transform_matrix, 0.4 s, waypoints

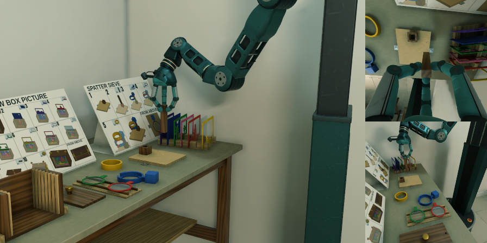R 507 -137 188, 1 0 -100, -59 -81 0, 17, tips 0 -18 152, 16 9 151, -12 7 150. Base. Camera -165 1550 536, 33 -92 -21, -94 -34 1
matrix: 0.805 -0.593 0.008 0.507 -0.593 -0.805 0.000 -0.137 0.006 -0.004 -1.000 0.188; gripper: 0.017; thumb: 0.000 -0.018 0.152; index: 0.016 0.009 0.151; middle: -0.012 0.007 0.150
base: 0.000 0.000 0.000

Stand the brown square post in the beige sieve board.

matrix: 0.805 -0.593 0.000 0.511 -0.593 -0.805 -0.003 -0.136 0.002 0.002 -1.000 0.186; gripper: 0.001; thumb: 0.000 -0.006 0.146; index: 0.006 -0.002 0.145; middle: -0.009 0.004 0.149
base: 0.034 0.001 0.087
